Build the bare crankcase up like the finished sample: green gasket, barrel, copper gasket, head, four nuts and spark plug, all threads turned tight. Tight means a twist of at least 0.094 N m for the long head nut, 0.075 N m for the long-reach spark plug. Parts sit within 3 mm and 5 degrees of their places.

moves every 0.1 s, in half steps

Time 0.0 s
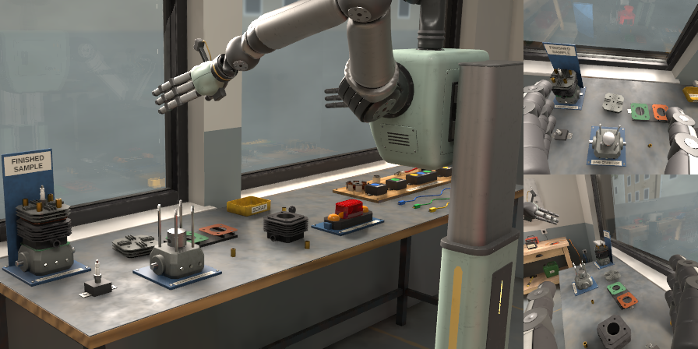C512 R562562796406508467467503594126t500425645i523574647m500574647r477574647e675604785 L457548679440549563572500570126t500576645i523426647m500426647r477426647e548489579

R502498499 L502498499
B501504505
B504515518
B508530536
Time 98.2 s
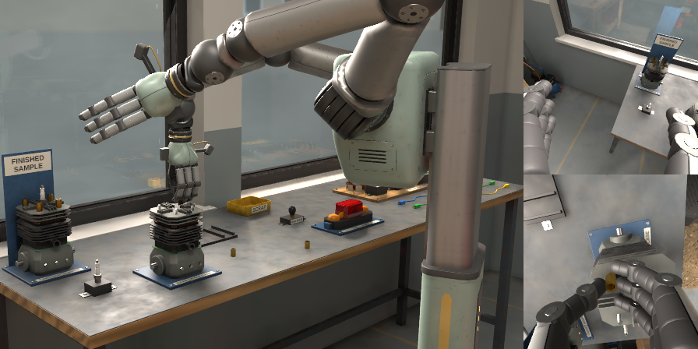C512 R449616703500600500553500415009t500486644i523509645m500513647r477510645e513519733 L436547579422549539544500590126t500576645i523426647m500426647r477426647e558490515

R501498494498612501500e496504495
R501498494498612501500e498506497
R502496496498612501500e496504495
R501498494500612500500e496506495
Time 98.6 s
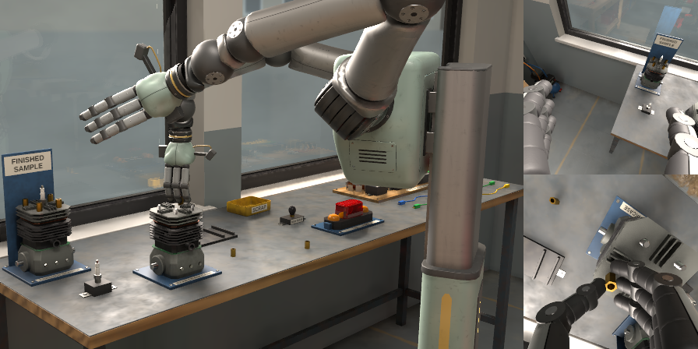C512 R449616704500600500473500404009t500486644i523509645m500513647r477510645e513519733 L436547579422549539544500590126t500576645i523426647m500426647r477426647e558490515

R499498496500612500500e496506495
R499498496498610501500m500492497e496504495
R499496496498614501500e496510498
R500496497500614500500t500504499m500496499e496512498
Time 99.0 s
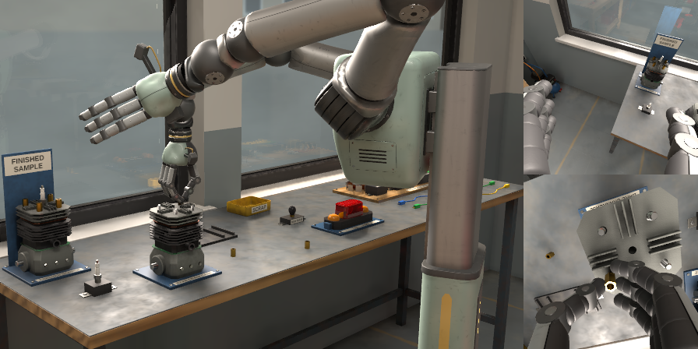C512 R449616703500600500410500456009t500486645i523509645m500512647r477510645e513519733 L436547579422549539544500590126t500576645i523426647m500426647r477426647e558490515

R499498498500612500500t500501500m500501500e496506495
R500498497501562502500t500499500i500501500r500501500
R500498497501474502500m500501500
R500500497500410500500t500500499i500502500m500502500r500502500
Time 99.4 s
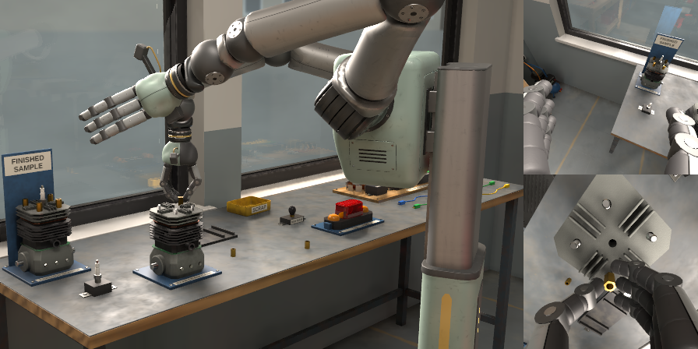C512 R449616703500600500400500491012t500484645i523509645m500513647r477510645e513519733 L436547579422549539544500590126t500576645i523426647m500426647r477426647e558490515

R503500498500390500500t500500499i500502500r500502500
R503500498500390500500t500498499i500504500m500504500r500504500
R502500496502390499500m500503500e499476480
R502500496502388499500
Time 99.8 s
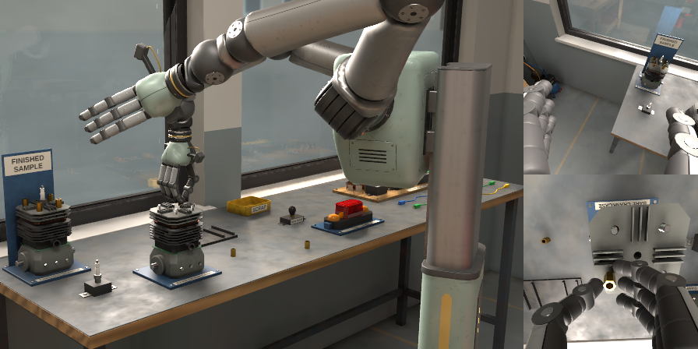C512 R449616703500600500439500421017t500482645i523513645m500517647r477513645e514514730 L436547579422549539544500590126t500576645i523426647m500426647r477426647e558490515

R505498496502388499500i500502501
R505500496500388500500i500503501r500502501e498498494
R503500498500388500500i500503501r500503501e497508500
R503500500500390500500e496512501
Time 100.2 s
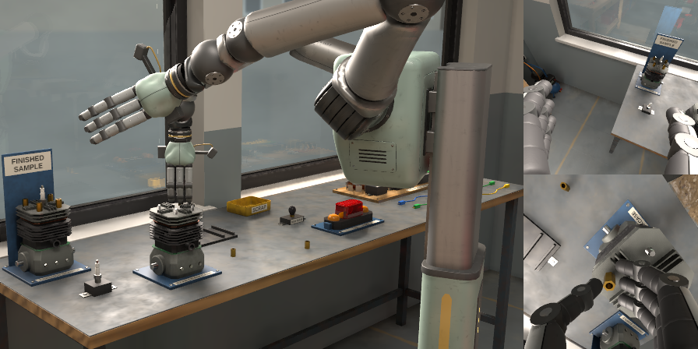C512 R449616703500600500518500402018t500481644i523515646m500517647r477515646e514510729 L436547579422549539544500590126t500576645i523426647m500426647r477426647e558490515

R502500499501388502500i500502501e496512501
R503500498503388500500e496508498
R505500496502388499500e495504494
R503498498502388499500e496504495
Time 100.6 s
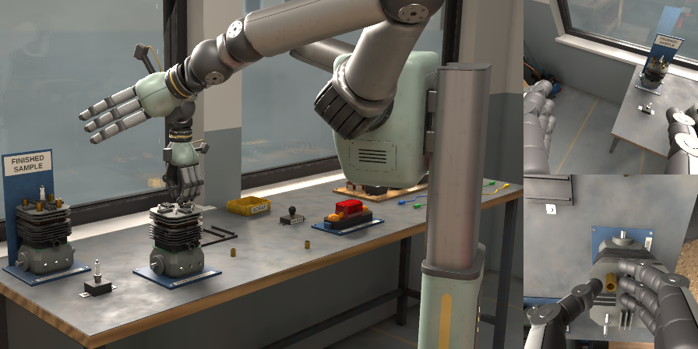C512 R449616703500600500585500448018t500481644i523517647m500517647r477517646e514510729 L436547579422549539544500590126t500576645i523426647m500426647r477426647e558489515

R503498498500388500500e497508500
R502500499500390500500t500499501e497510500
R502500499500390500500e496508498
R503500498503390500500e495508497
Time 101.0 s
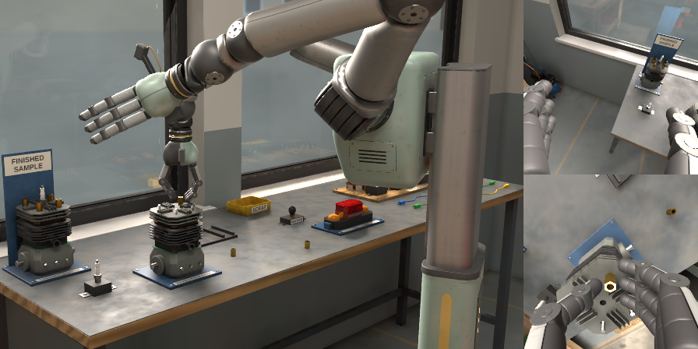C512 R449616704500600499596500528019t500481645i523517647m500517647r477517646e514510729 L436547579422549539544500590126t500576645i523426647m500426647r477426647e558490515

R502500496503388500500e495508497
R502500496502388499500e495510497
R500500497500386500500e495508497
R502500499500388500500e496508498
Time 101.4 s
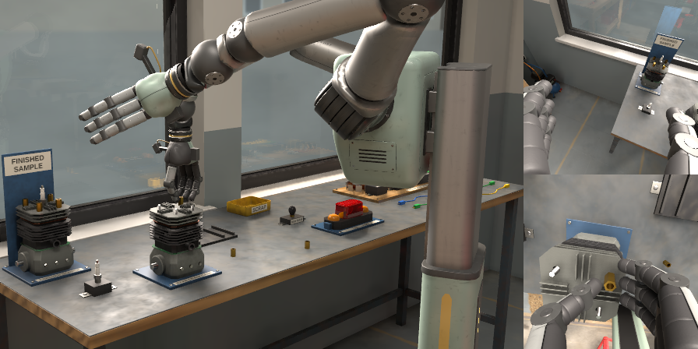C512 R449616703500600500544500590019t500480645i523517647m500517647r477517646e514510729 L436547579422549539544500590126t500576645i523426647m500426647r477426647e558490515

R502500499502388499500e497502493
R502500499502388499500t500504500i500496500m500495500r500497501
R500498497500388500500t500506500i500495500m500494500r500496501
R502498496500412500500i500495500m500494500r500495500
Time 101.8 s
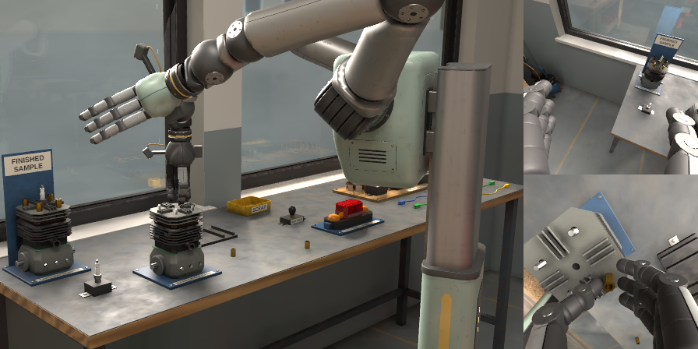C512 R449616704500600500462500593015t500482645i523515647m500514647r477515647e514507726 L436548579422549539544500590126t500576645i523426647m500426647r477426647e558490515

R503500498500458500500t500502499i500500499m500498499r500499499
Rt500504498i500499499m500498499r500499499
R502500499t500506497i500498499m500496498r500498499
Rt500509496i500497499m500495498r500496499
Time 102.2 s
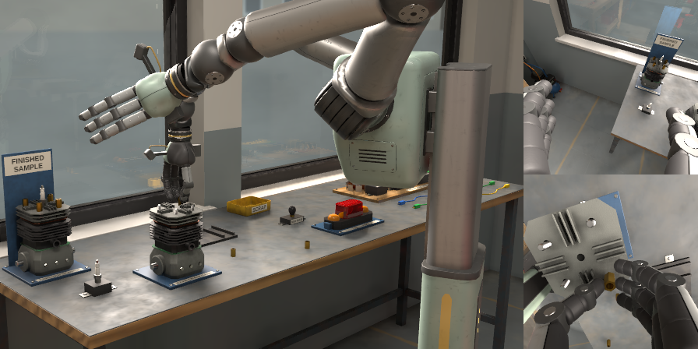C512 R449616704500600499446500584010t500484645i523513646m500513647r477513646e514506725 L436547579422549539544500590126t500576645i523426647m500426647r477426647e558490515

R502498499501524502500i500497499r500497499
R502498499501564502500i500497499m500495498r500497499
R502498499500594500500
R502498499500604500500
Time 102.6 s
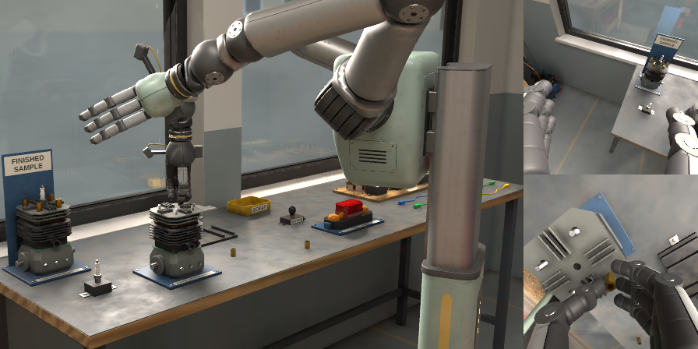C512 R449616703500600500483500599009t500485644i523509645m500512647r477510645e514509728 L436547579422549539544500590126t500576645i523426647m500426647r477426647e558490515

R502498499500606500500
R503498498500606500500
R503498498498604501500
R503498498498604501500m500494498
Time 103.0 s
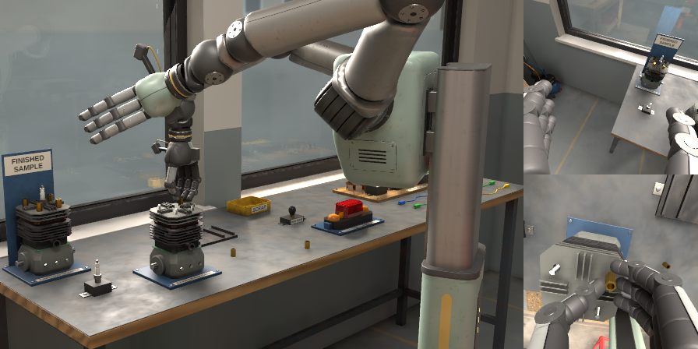C512 R449616703500600500558501581009t500486644i523509645m500513647r477509645e514515732 L436548579422549539544500590126t500576645i523426647m500426647r477426647e558490515

R503498498500602500500
R503498498500604500500
R503498498500604500500t500507498e494518499
R503498495500604500500e496508495
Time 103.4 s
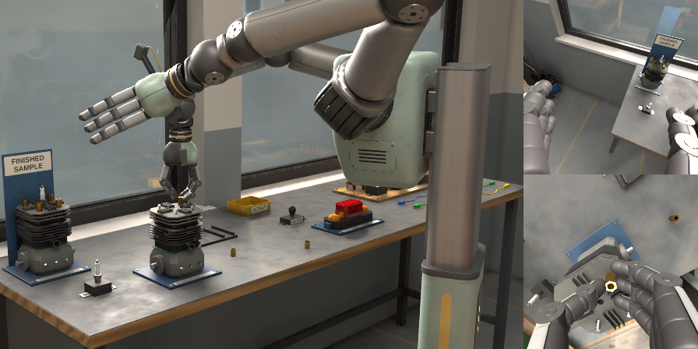C512 R449616704500600500598500518009t500486644i523509645m500513647r477509645e514520734 L436548579422549539544500590126t500576645i523426647m500426647r477426647e558490515

R503498495500604500500e496506495
R503498495500602500500m500493497r500499500e496506495
R502498496500606500500t500507497i500499500e497500493
R502498496500602500500m500492497e497500493
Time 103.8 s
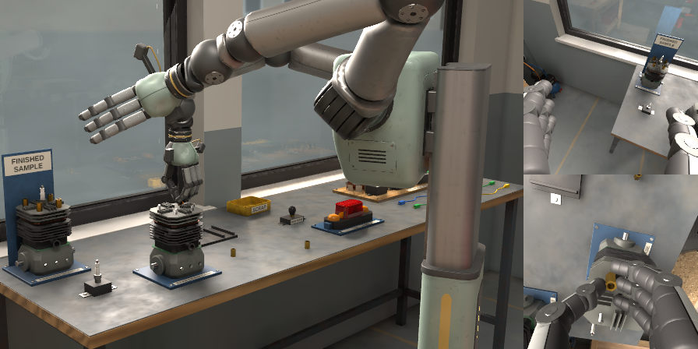C512 R449616703500600500583500444009t500486645i523509645m500513647r477509645e513519733 L436547579422549539544500590126t500576645i523426647m500426647r477426647e558490515

R503498495498604501500e495508497
R502500496498606501500e496510498
R502498496500606500500e495508494
R501498494500602500500e495502491
